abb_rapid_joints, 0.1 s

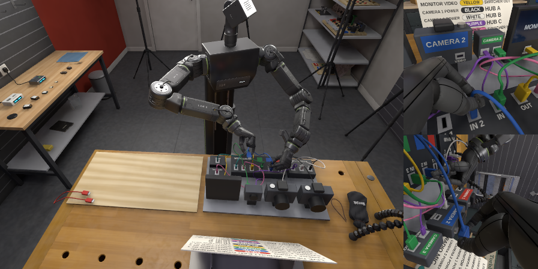R joints 95 45 -113 121 14 -43 26, 551 -82 200, 76 -16 -62, 25 97 5, 7, tips 13 25 105, 13 52 105, 6 37 53, -9 36 47, -18 35 42. L joints 43 31 -53 82 77 -45 21, 568 38 82, -22 -61 -76, -94 34 0, 0, tips 17 -31 105, 16 -37 103, 6 -38 53, -8 -36 47, -18 -35 43. Torso joints 844. Base. Camera 1144 -426 925, -72 16 -68, 25 97 -4
T_ROB_R: MoveAbsJ [94.7,45.2,-113.0,121.0,13.7,-42.6,25.7], vmax, fine, tool0;
T_ROB_R: g_MoveTo 7.1;
T_ROB_R: Set_thumb [13.0,24.9,104.5];
T_ROB_R: Set_index [13.1,51.7,105.1];
T_ROB_R: Set_middle [5.6,37.4,52.9];
T_ROB_R: Set_ring [-8.7,36.1,46.8];
T_ROB_R: Set_little [-18.4,35.3,42.3];
T_ROB_L: MoveAbsJ [43.5,30.8,-52.7,82.2,77.0,-44.9,20.6], vmax, fine, tool0;
T_ROB_L: g_MoveTo 0.0;
T_ROB_L: Set_thumb [17.3,-31.2,105.2];
T_ROB_L: Set_index [15.6,-37.2,103.5];
T_ROB_L: Set_middle [5.6,-37.5,52.7];
T_ROB_L: Set_ring [-8.3,-35.8,47.4];
T_ROB_L: Set_little [-18.4,-35.2,42.9];
Set_torso [844.5];
Set_base [0.0,0.0,0.0];

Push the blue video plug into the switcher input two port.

T_ROB_R: MoveAbsJ [94.7,45.1,-113.0,120.8,13.8,-42.5,25.7], vmax, fine, tool0;
T_ROB_R: g_MoveTo 0.0;
T_ROB_R: Set_thumb [14.9,44.7,97.6];
T_ROB_R: Set_index [16.3,33.8,98.2];
T_ROB_R: Set_ring [-9.0,35.5,46.5];
T_ROB_R: Set_little [-18.1,35.3,42.2];
T_ROB_L: MoveAbsJ [43.2,30.7,-52.7,81.6,77.3,-44.6,19.8], vmax, fine, tool0;
T_ROB_L: g_MoveTo 0.2;
T_ROB_L: Set_thumb [13.9,-46.8,99.3];
T_ROB_L: Set_index [16.8,-28.6,98.9];
T_ROB_L: Set_ring [-8.4,-35.1,47.8];
T_ROB_L: Set_little [-18.0,-34.7,43.2];
Set_base [-0.1,0.1,0.0];
